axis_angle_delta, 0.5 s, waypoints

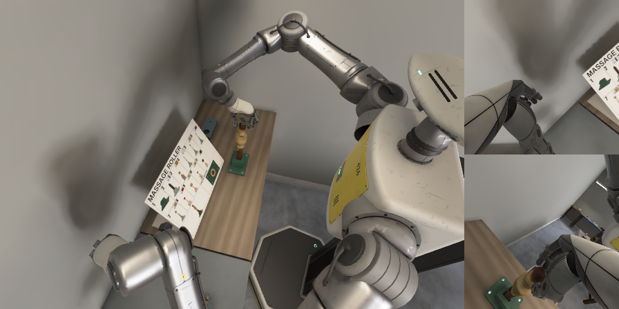R 511 -220 291, 0 0 -100, -90 -43 0, 37, tips 14 24 134, 26 77 136, 6 77 135, -11 44 71. L 582 399 340, 0 0 -100, -100 0 0, 104, tips 9 10 133, 25 -112 135, 7 -113 135, -11 -113 131. Base. Camera 302 432 982, 21 -56 -80, -91 -40 4

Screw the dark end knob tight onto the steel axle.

right position: 0.0 0.0 0.0; gripper: 2.1; thumb: 0.2 0.8 0.0; index: 0.0 -1.0 0.0; middle: 0.0 -0.8 0.0; ring: 0.0 0.0 0.0
left position: 0.0 0.0 0.0; rotation: 0.96 -0.26 -0.06 0.2
base: 0.0 0.0 0.0
